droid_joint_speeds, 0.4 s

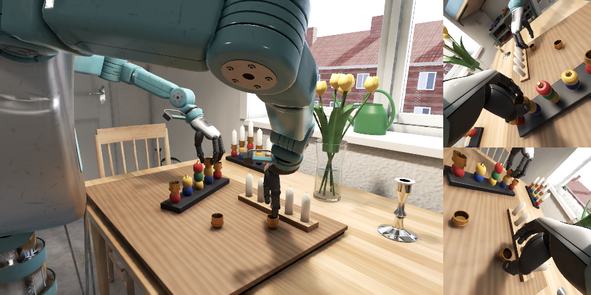R joints 86 58 -110 91 103 -26 -30, 511 -276 84, 0 0 -100, 64 76 0, 52, tips 15 13 124, 24 80 125, 7 81 125. L joints 92 24 -110 81 95 -31 -10, 541 32 125, 0 0 -100, -43 90 0, 20, tips 23 -30 124, 23 -65 125, 5 -64 125. Torso joints 303. Base. Camera 19 -706 374, 60 77 -23, 79 -62 0

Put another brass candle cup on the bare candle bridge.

[0.00, 0.00, 0.00, 0.00, 0.00, 0.00, 0.00, 0.46, 0.000, 0.000, 0.000, 0.000, 0.000, 0.000, 0.000, 0.000, 0.000, -0.44, -0.37, 0.87, -1.00, 0.58, -1.28, -2.25, 0.98, -0.004, -0.004, -0.002, 0.000, 0.000, 0.000, 0.000, 0.000, 0.000, -0.002, 0.000, 0.000, 0.000]
